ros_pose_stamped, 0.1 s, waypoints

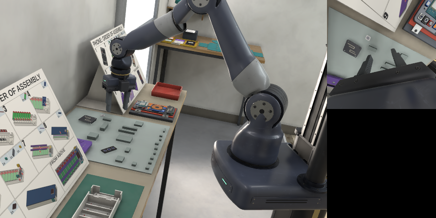R 470 -299 54, 0 0 -100, -92 -39 0, 56. Base. Camera 589 927 584, -21 -90 -39, -98 17 14
pose: {position: {x: 0.4705, y: -0.2985, z: 0.0544}, orientation: {x: 0.832, y: -0.554, z: 0.002, w: 0.001}}
gripper: {position: 0.0562}
base: {forward: 0.0000, left: 0.0000, turn_left: 0.000}

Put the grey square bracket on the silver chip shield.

pose: {position: {x: 0.5391, y: -0.2911, z: 0.0505}, orientation: {x: 0.927, y: -0.376, z: 0.000, w: -0.001}}
gripper: {position: 0.0569}
base: {forward: 0.0003, left: -0.0006, turn_left: 0.000}
